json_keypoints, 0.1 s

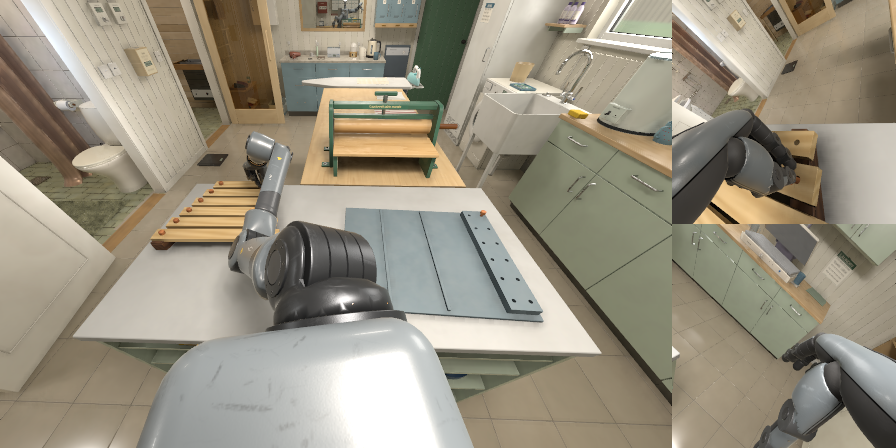R 586 -69 337, 0 0 -100, 100 0 0, 96, tips 17 -13 122, 29 106 123, 6 107 125, -18 107 121. L -136 835 87, 0 0 -100, 58 -82 0, 0, tips 17 -40 124, 24 -52 125, 6 -48 122, -13 -40 64. Base. Head 83 45. Camera 60 79 585, 8 71 -70, 99 -12 0
{"right": {"points": [585.7, -69.3, 456.5, 527.6, -69.2, 336.6, 643.6, -69.1, 336.5], "thumb": [16.8, -12.7, 121.9], "index": [29.1, 106.0, 123.5], "middle": [5.6, 107.0, 124.6], "ring": [-18.0, 106.8, 121.1]}, "left": {"points": [-136.0, 834.7, 206.6, -130.5, 827.0, 86.5, -142.1, 843.3, 86.6], "thumb": [16.6, -40.0, 123.6], "index": [23.9, -51.6, 124.7], "middle": [5.6, -48.1, 122.3], "ring": [-13.2, -40.1, 64.0]}, "base": [0.0, 0.0, 0.000], "head": [1.451, 0.781]}

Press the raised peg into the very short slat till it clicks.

{"right": {"points": [585.4, -67.8, 456.7, 527.4, -67.8, 336.8, 643.4, -67.7, 336.7], "index": [29.1, 105.9, 123.5]}, "left": {"points": [-136.1, 835.2, 191.1, -130.3, 826.9, 71.2, -141.8, 843.2, 71.1], "thumb": [18.1, -54.6, 118.1], "index": [23.4, -42.6, 121.7], "middle": [5.6, -43.2, 121.0], "ring": [-13.2, -40.2, 61.5]}}
